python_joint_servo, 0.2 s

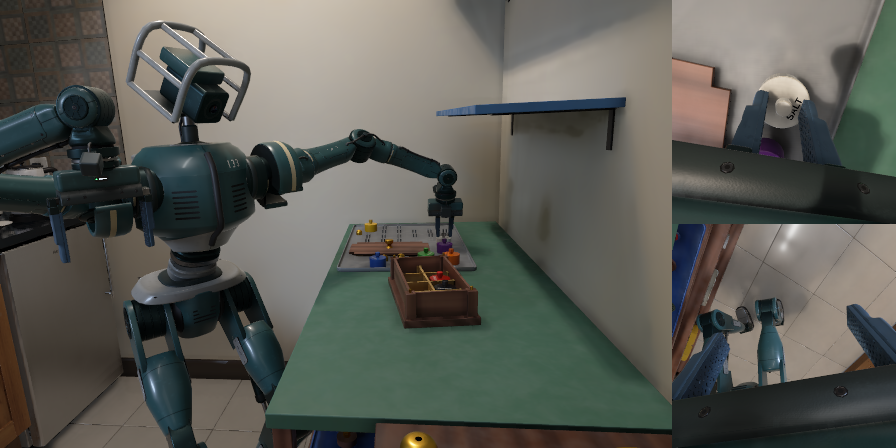R joints 115 62 -86 114 -68 108 -125, 372 -272 270, 0 0 -100, 0 -100 0, 110. L joints 31 105 -73 54 114 -65 -95, 133 806 51, -16 14 -98, 70 72 -1, 30. Torso joints 313. Base. Camera 1141 -403 443, -78 58 -22, 60 79 -5
right.servo_j([1.998, 1.089, -1.500, 1.987, -1.193, 1.892, -2.174])
right.gripper.move(0.110)
left.servo_j([0.536, 1.827, -1.281, 0.945, 1.990, -1.137, -1.658])
left.gripper.move(0.030)
torso.move(0.313)
base.move(0.000, 0.000, 0.000)

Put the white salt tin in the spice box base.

left.gripper.move(0.010)
